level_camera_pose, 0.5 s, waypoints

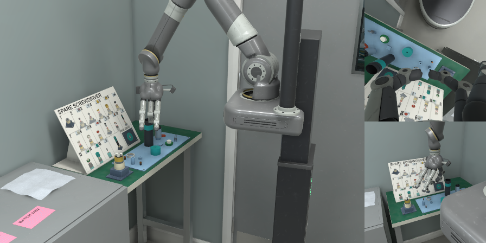R -128 705 1979, 0 100 0, -4 0 -100, 13, tips 0 -19 158, 30 125 156, 0 17 160, -30 125 157. Base. Camera 899, 0 34 94, 100 0 0
R468676745500600500496500400013t500500500i500500500m500500500r500500500 B500500500

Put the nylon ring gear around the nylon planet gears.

R442716758500600495495495400038t500488500i500500499m500512500
